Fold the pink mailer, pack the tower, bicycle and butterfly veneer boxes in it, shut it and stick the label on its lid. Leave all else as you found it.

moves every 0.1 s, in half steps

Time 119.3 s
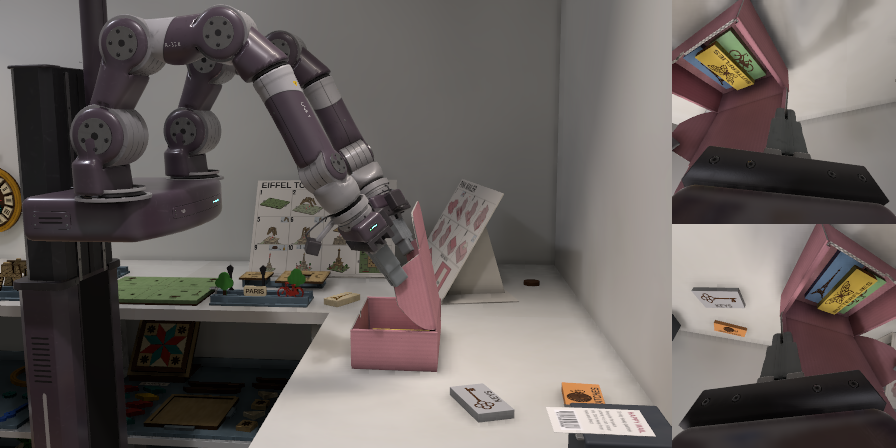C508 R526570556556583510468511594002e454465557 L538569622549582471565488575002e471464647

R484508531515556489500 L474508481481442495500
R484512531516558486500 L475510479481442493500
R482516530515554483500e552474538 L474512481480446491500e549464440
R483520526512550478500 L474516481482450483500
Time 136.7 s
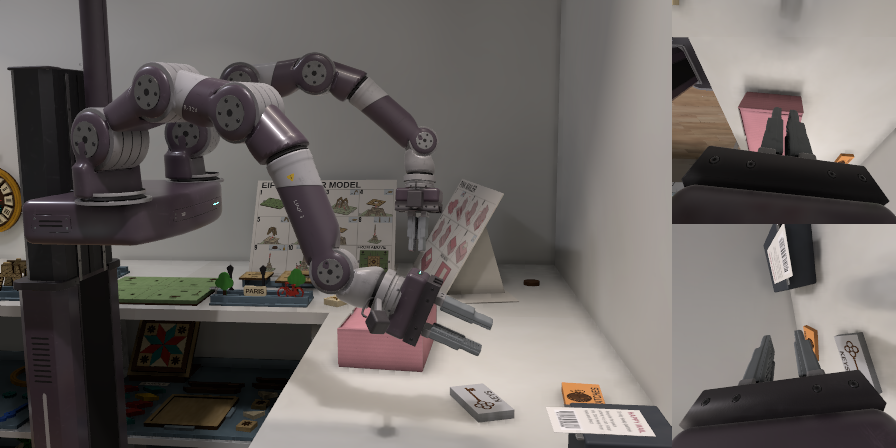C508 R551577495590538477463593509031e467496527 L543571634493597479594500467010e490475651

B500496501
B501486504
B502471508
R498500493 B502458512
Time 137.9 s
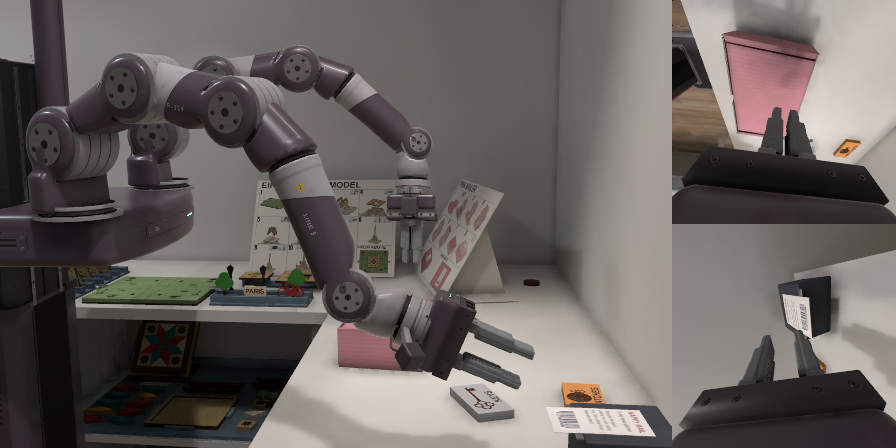C508 R557577464591538486463593506031e470495490 L536570602495598479597500476010e482475615

hold
hold
L497498495
hold
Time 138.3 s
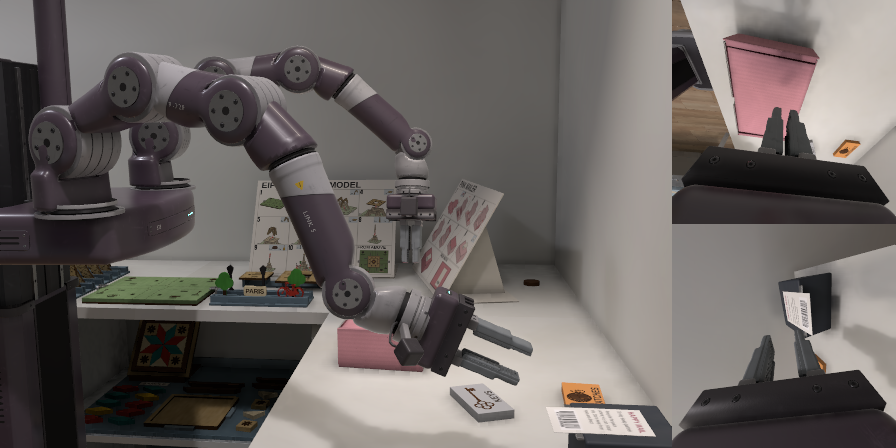C508 R557576465591538485463593506031e470495490 L536571603495597478597500476010e482475615

hold
hold
hold
R503532497499500489500
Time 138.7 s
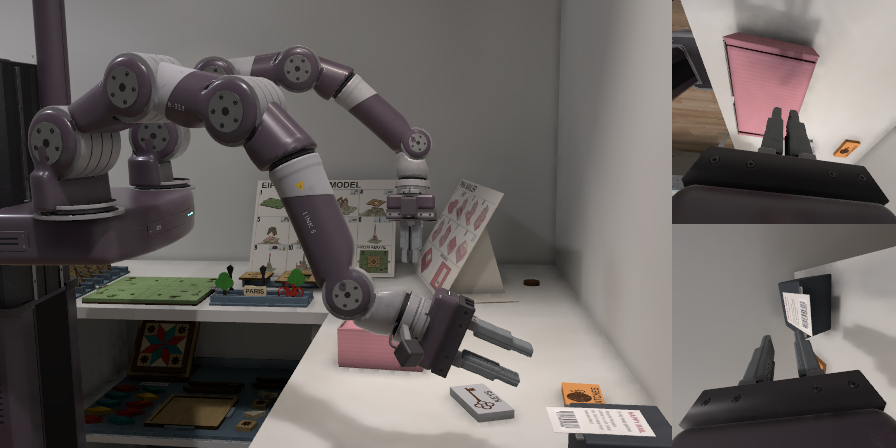C508 R557576465591538485463593506031e470495490 L536571602495597478597500476010e482474615

R509566488497500481492
R518570486497502481500
R528552487498502485500
R537530491498502491500
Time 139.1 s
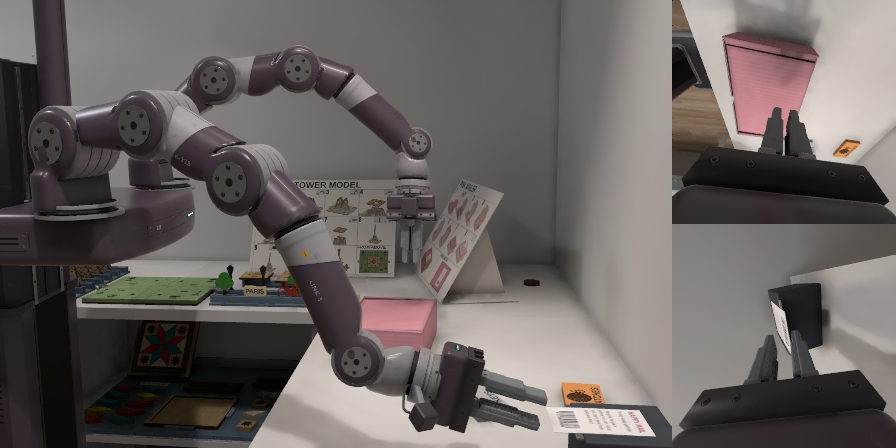C508 R562591462595525484475597504023e470518489 L536571602495597478597500476010e482474615

R541510494
R528498497
hold
hold
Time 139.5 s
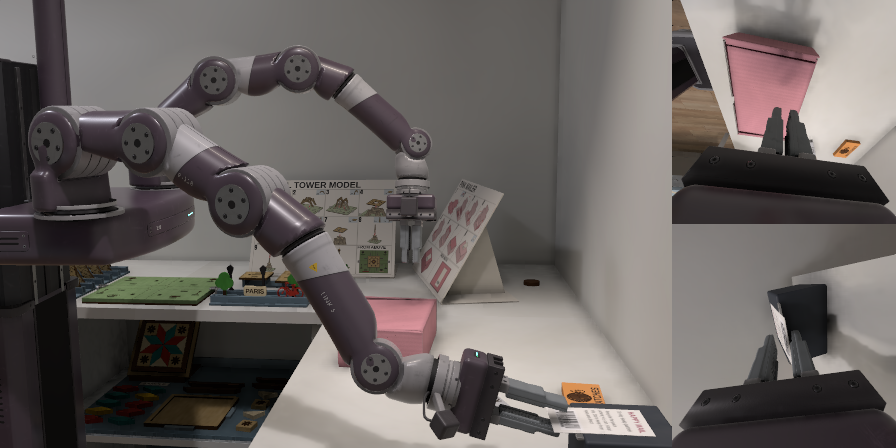C508 R567592461596524484476597504023e471525490 L536571602495597478597500476010e482474615

R498496501500500500478
R498498501
hold
hold
hold
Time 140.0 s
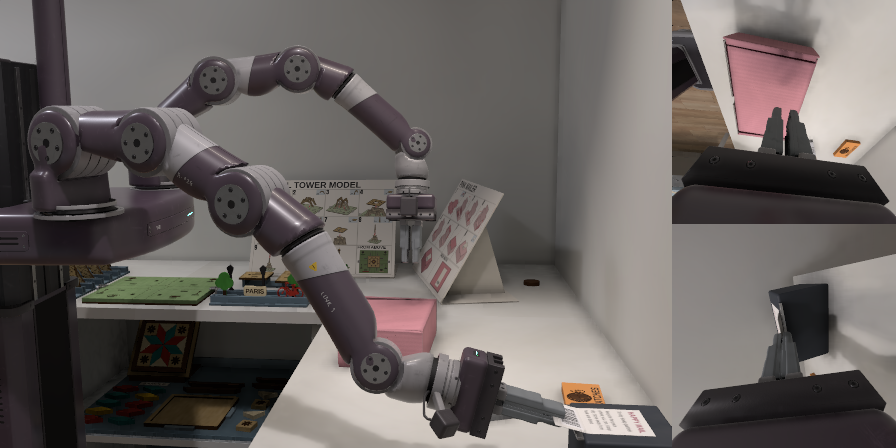C508 R567591461596524484476597504000e471525490 L536571603495597478597500476010e482475615

hold
R491474502
R484446504
R478420515
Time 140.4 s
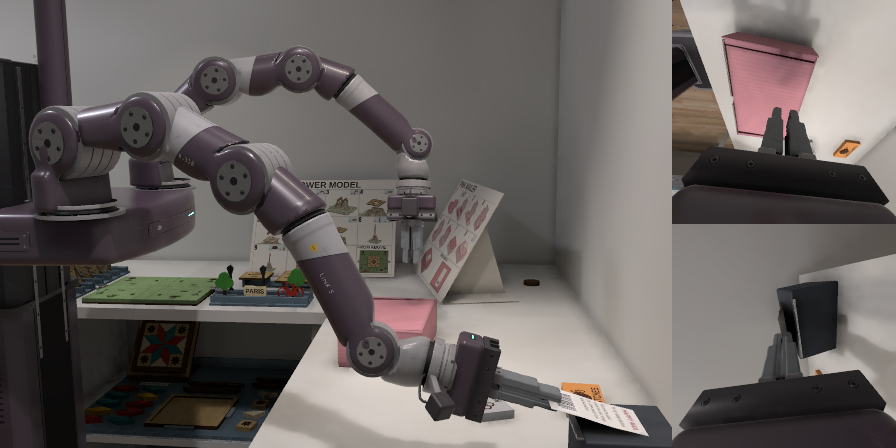C508 R566584462596525484476597504000e471517490 L536571602494597478597500476010e482474615

R476408529
R470434558
R465470588500500500500
R461492601
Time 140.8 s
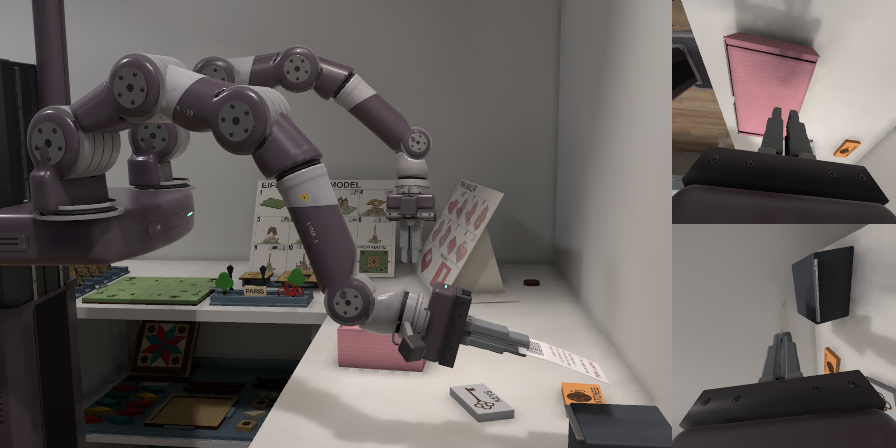C508 R560573473595525483476597504000e472498496 L536571602494597478597500476010e482475615

R461500603500502500500
R461502603
R458502605
R458502605500500500500
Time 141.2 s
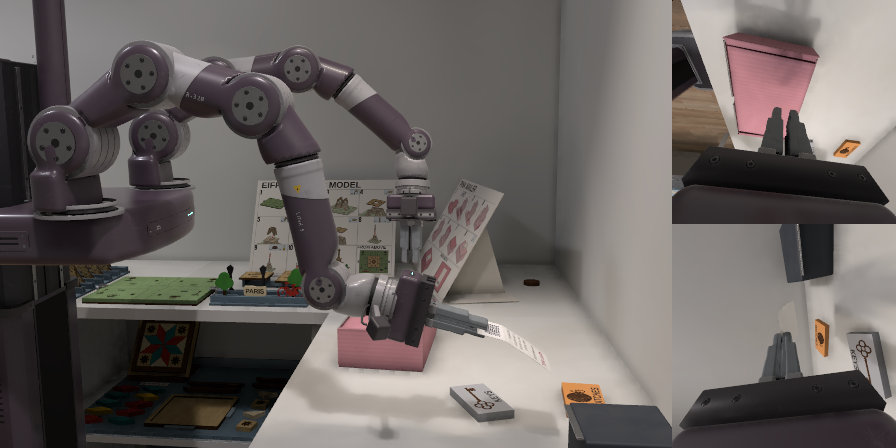C508 R550574498595525482475597504000e472494510 L536571603494597478597500476010e482475615

R461502603
R461502603500502500500
R459502603
R459502603502502501500
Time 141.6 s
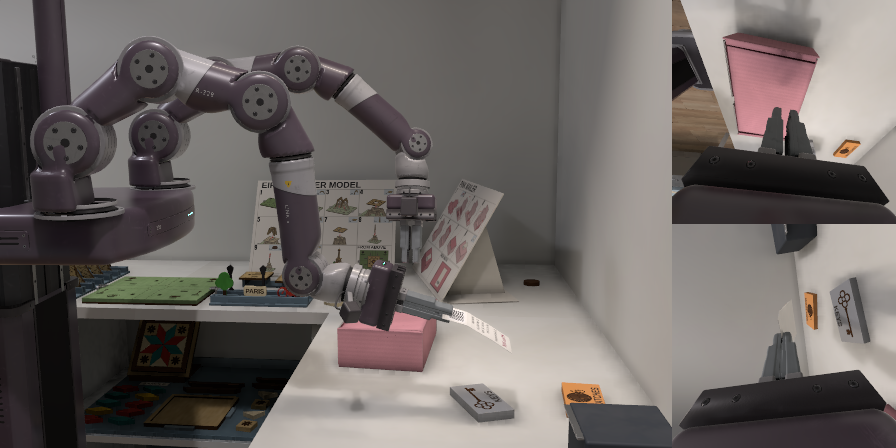C508 R542574520595526481475597505000e471492528 L536571603494597478597500476010e482475615

R459500603
R459502603
R459502603500500500500
R459502601499502502500
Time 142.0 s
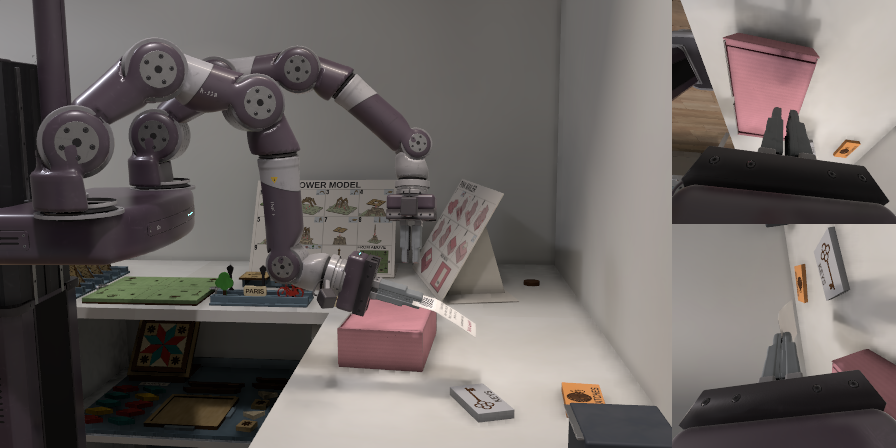C508 R533575543594526480474597505000e466492548 L536571603494597478597500476010e482475615

R459502601
R459502601
R459502601502502501500
R460502599
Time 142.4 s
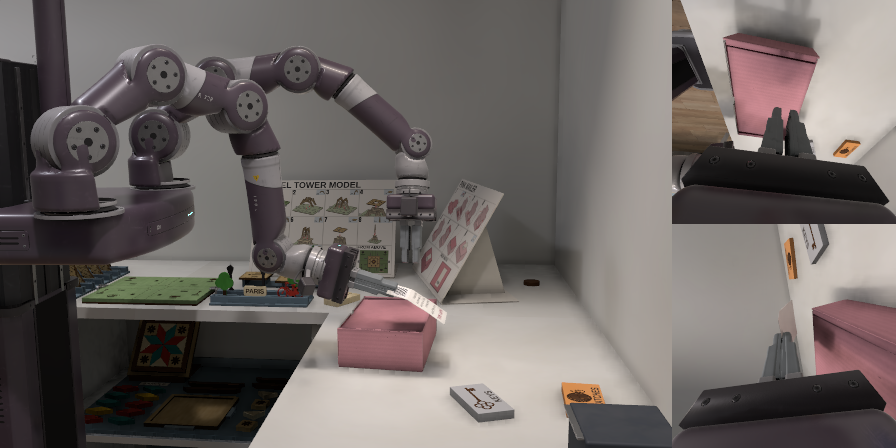C508 R525576565594527478474596506000e457493565 L536571603494597478597500476010e482475615

R460502599
R461500593
R466500582501500502500
R478500554
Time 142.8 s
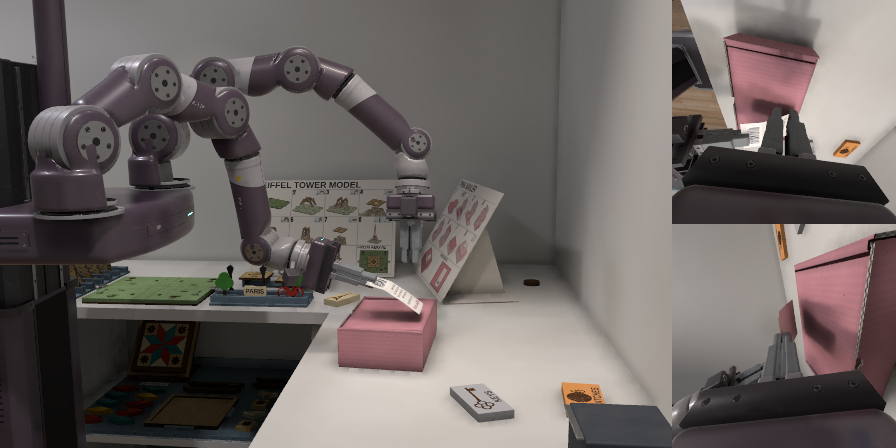C508 R517576585594528478473596506000e448495578 L536571603495597478597500476010e482475615

R487500526
hold
R498498499
hold
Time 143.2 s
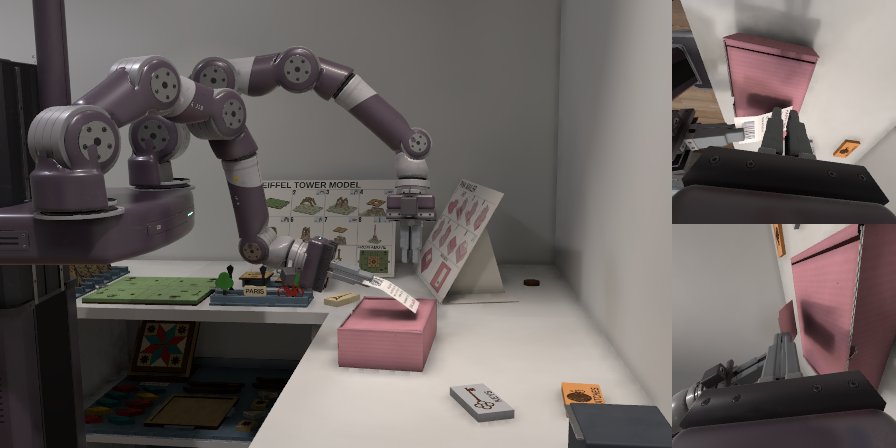C508 R517576587593528478473596506000e446496580 L536571603495597478597500476010e482475615

hold
hold
hold
R499498496
hold
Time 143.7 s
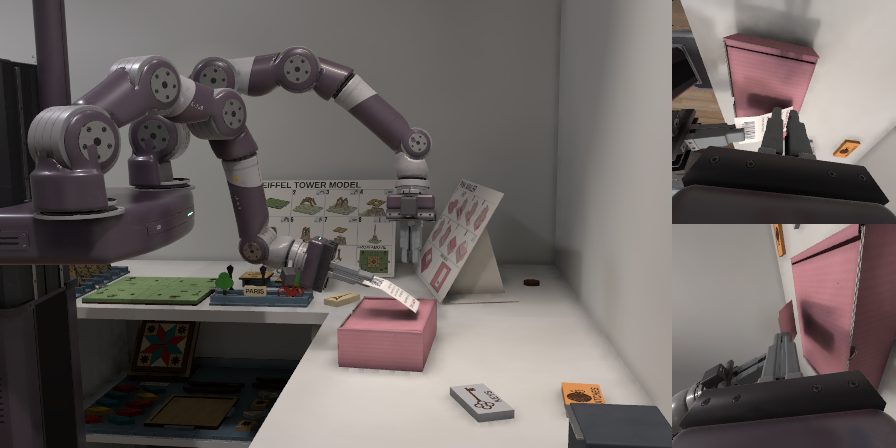C508 R517576587593528478473596506000e446496580 L536571603495597478597500476010e482475615

hold
R499498498
hold
R499502498 L498500493498500499500
R497524497501502498500 L498516467488500499500
R495548497 L498534437478500498500
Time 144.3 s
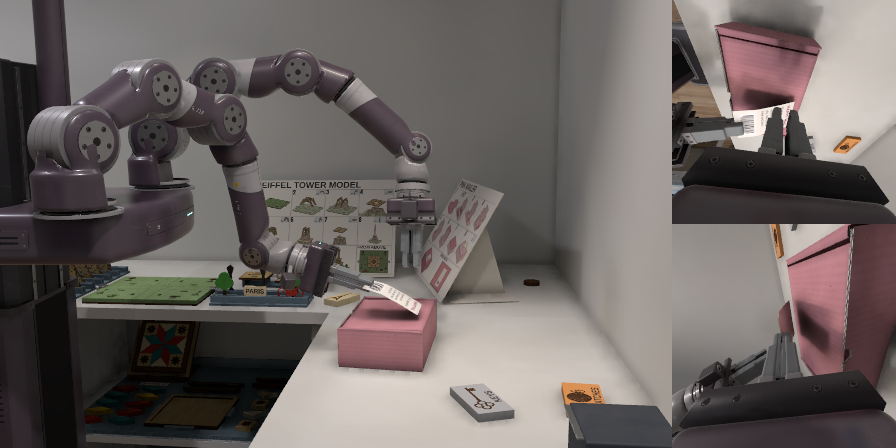C508 R517579586594527477473596506000e446498580 L536572600495597474597499476010e483476615

R492554500 L497544425474500497500
R487544501 L498548427476500498500
R490524499 L498556446482500499500
R494506498 L498562467488498499500
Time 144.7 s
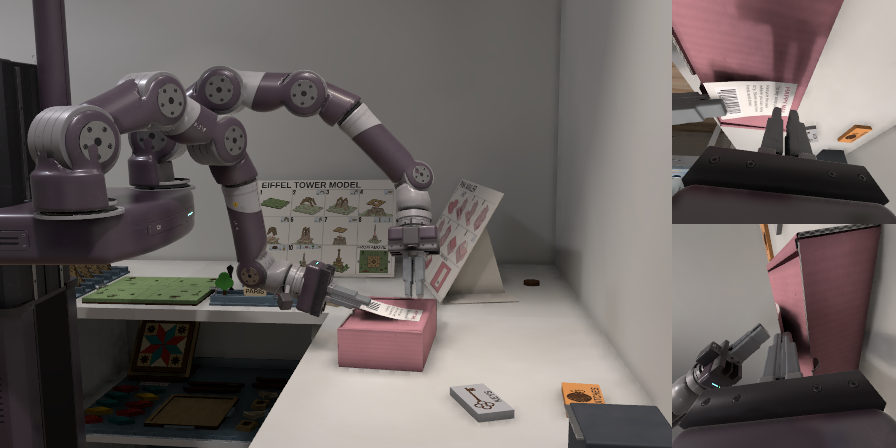C508 R515588586594527477474596507000e446507581 L536585585495591458597494476010e486486612

L498548483492498498500
R498498499 L497526495
L498512499
R498498499500500500513 L499506498
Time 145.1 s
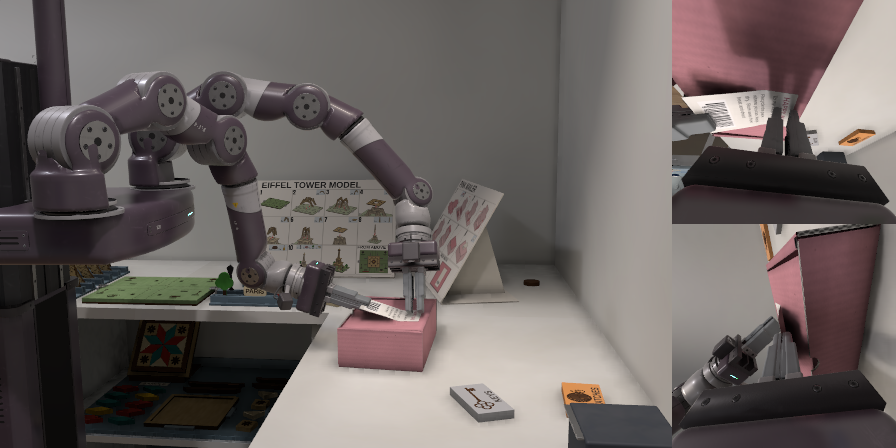C508 R515588586594527477474596506000e446507581 L536591584496589456597493477010e487493612

L499506498
hold
hold
hold
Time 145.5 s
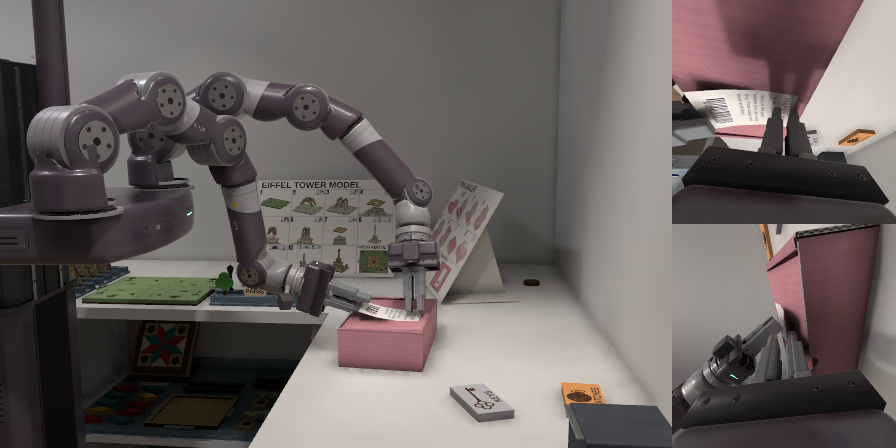C508 R515588587594527477474596506013e446507581 L536591584496590456597493477010e487493612

R499498498
hold
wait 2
R476494498
R453486492
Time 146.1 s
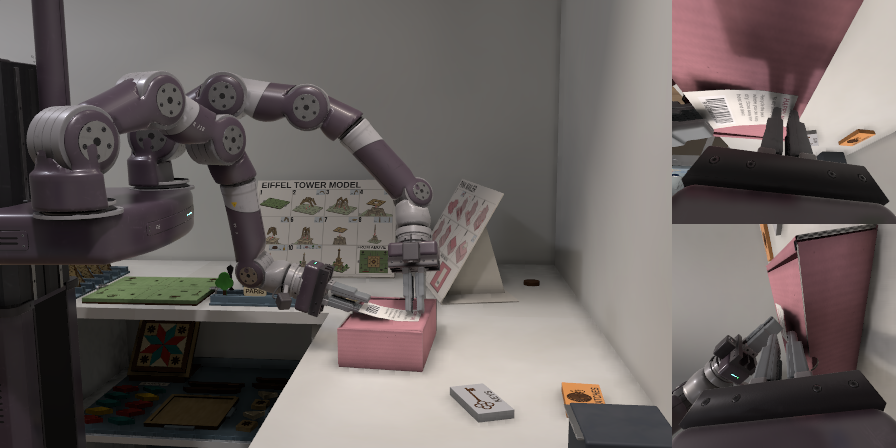C508 R513588586594527477474596506013e445507582 L536591584496589456597493477010e487493612

R450474460
R460466430502502501540 L497502497
R473460414507504506540 L494494498
R480456410514506510540 L487486501
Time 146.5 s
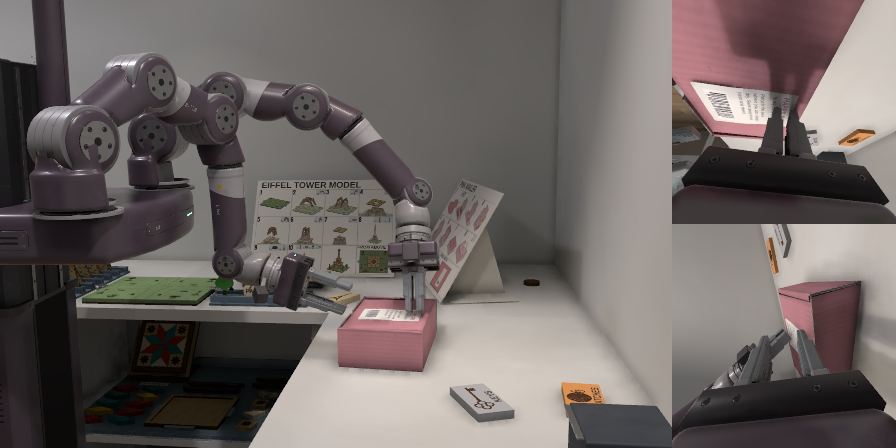C508 R504581575593530478472595509052e443496579 L536591584496590456597493477010e487492612

R488452410521510514518 L465486507
R494450412526512519500 L443494512
R498450413529512522500 L454504509
R499456417530512520500 L481510503
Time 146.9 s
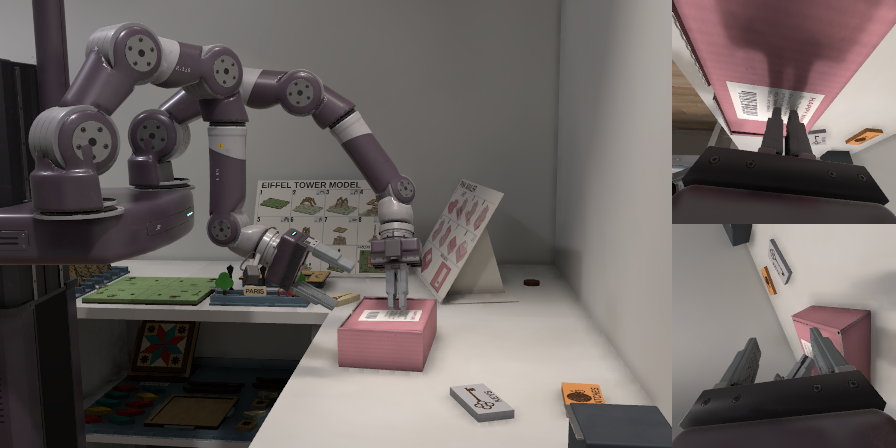C508 R503571556586546479460587529070e447475564 L527590586497589455597492477010e484486613

R500472446517510513500 L496512499
L499508498
R499498498500502500500 L494496500
L487488503
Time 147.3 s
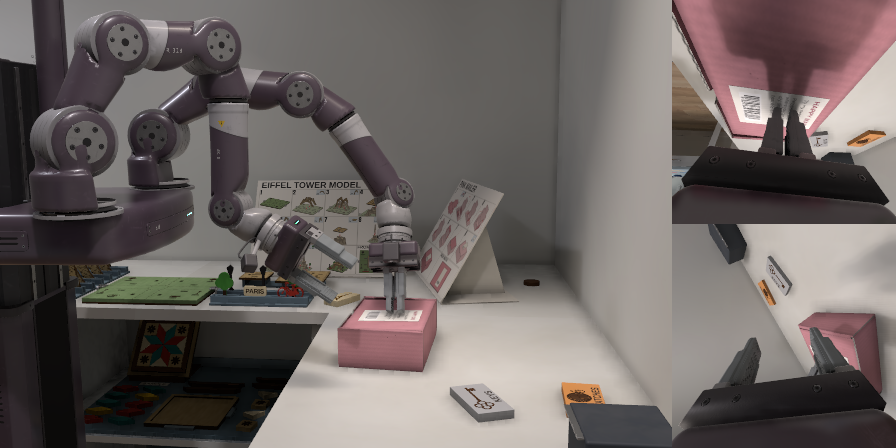C508 R503568549583553480457582537070e448468557 L527591586496590456597493477010e484487613

L465486507
L446494511
L457504507
L481510503
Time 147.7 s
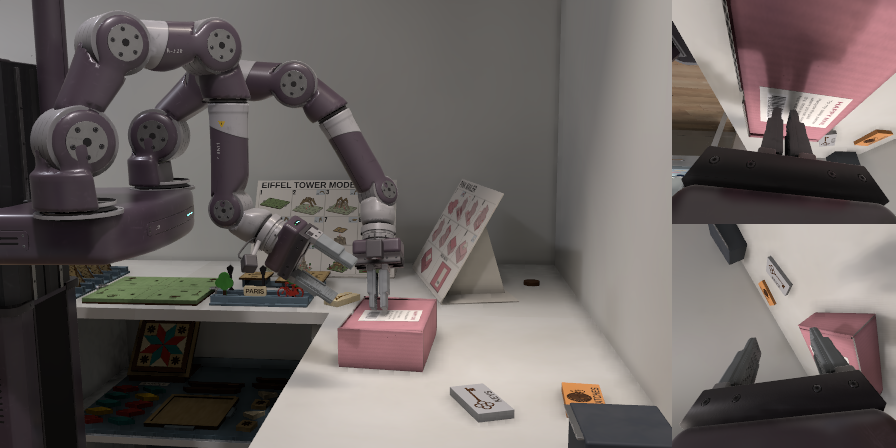C508 R503568549583552480457582537070e448468557 L518590588496589455597492477010e480482614

L496512501
L498510499
R498498499
hold
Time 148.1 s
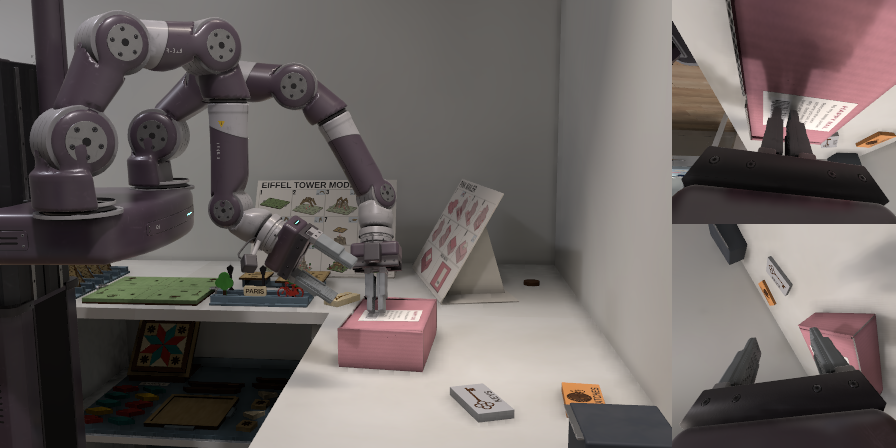C508 R503568549583552480457582537070e448469557 L518591588496589455597493477010e481483614

hold
hold
hold
L498458506500500500540
L502414517500500500540
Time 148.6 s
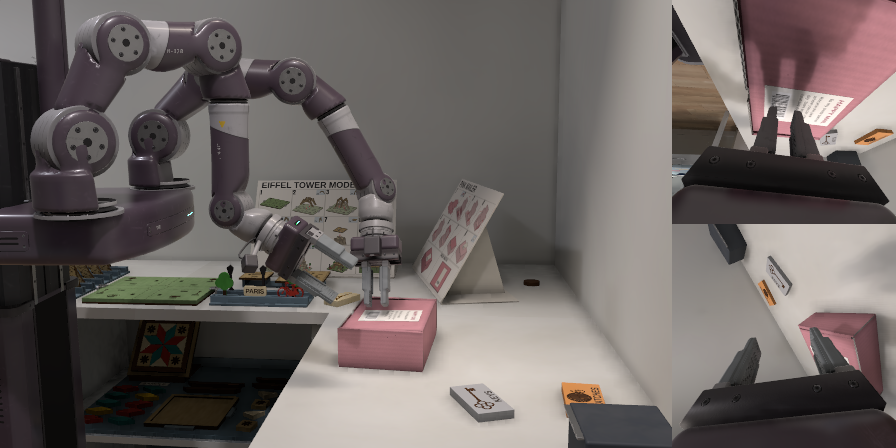C508 R503568550583553480457582537070e448469557 L518585589496589455597493477036e480480615

L507404543500500500540
L511418569500500500520
L514430580
L513442576
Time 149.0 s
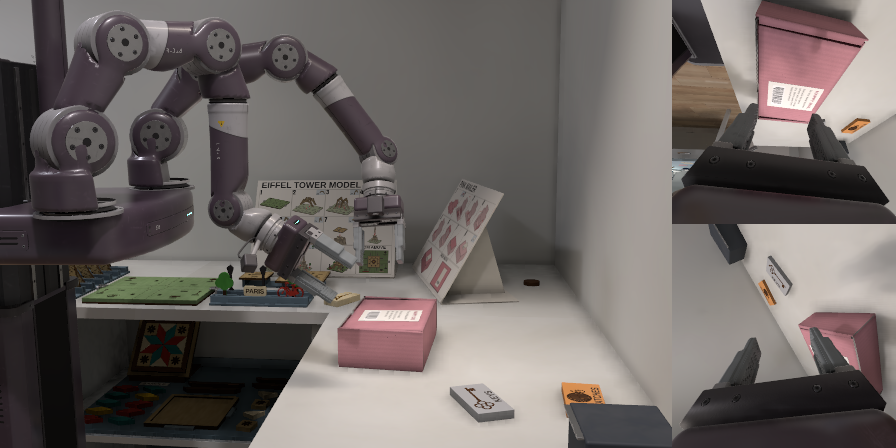C508 R503568550583552480457582537070e448468557 L521570602497589455597492478070e475468622

L510462550502502501500
L504480524
L500490508
hold
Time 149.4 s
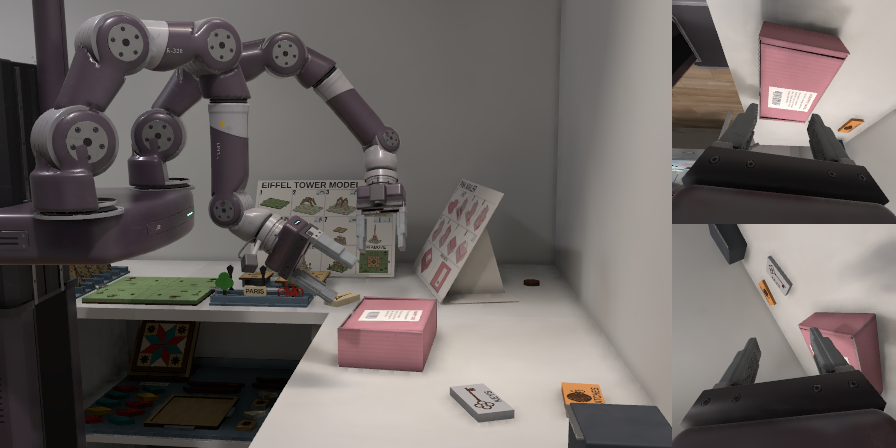C508 R503568550583553480457582537070e448468557 L522565609496590456597493477070e474466626

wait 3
L499498498
L499498496
hold
hold
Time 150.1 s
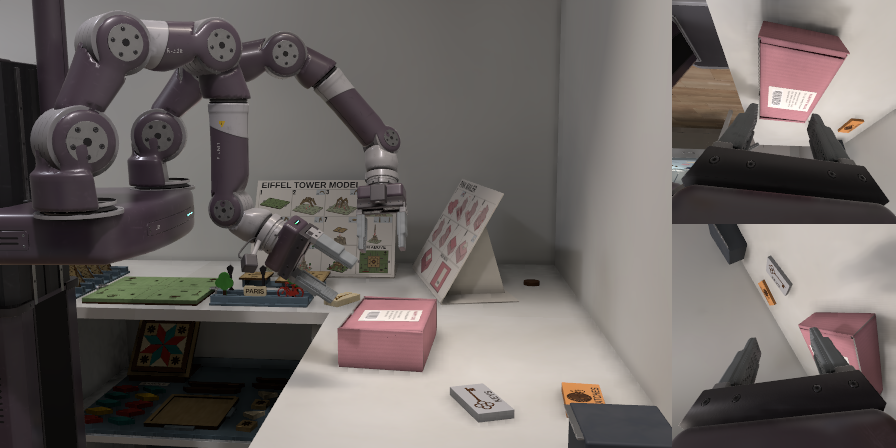C508 R503568550583553480457582537070e448468557 L522565609496590456597493477070e474466626

L497498497
hold
hold
hold
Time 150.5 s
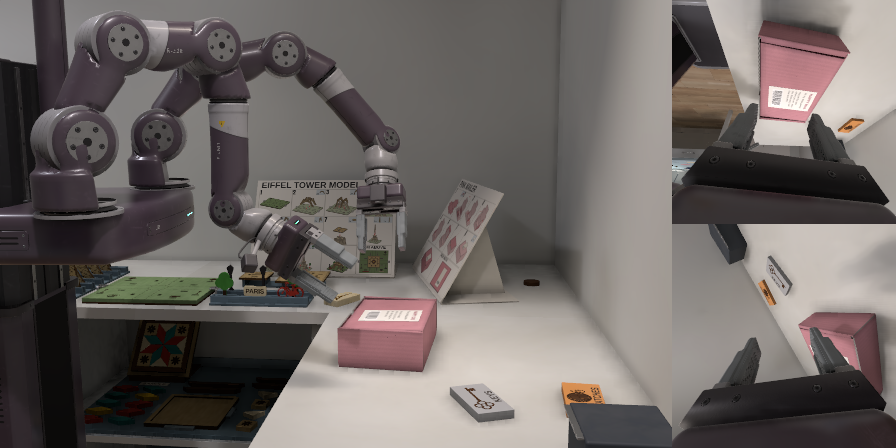C508 R503568550583553480457582537070e448468557 L522565609496590456597493477070e474466626

hold
hold
hold
hold
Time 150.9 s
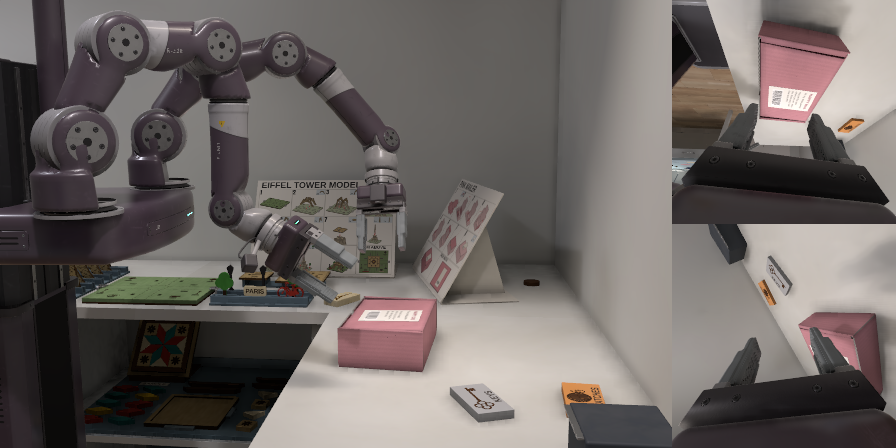C508 R503568550583553480457582537070e448468557 L522565609496590456597493477070e474466626

done
